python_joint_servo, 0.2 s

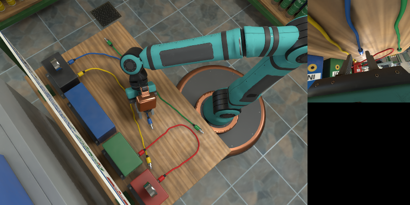R joints 49 -7 122 42 86 -122, 457 -229 37, 34 62 -71, -88 47 0, 40. Camera 694 -75 990, -29 -16 -94, -67 74 8
arm.servo_j([0.855, -0.127, 2.132, 0.728, 1.499, -2.129])
arm.gripper.move(0.040)

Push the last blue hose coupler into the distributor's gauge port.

arm.servo_j([0.843, -0.131, 2.144, 0.733, 1.486, -2.127])
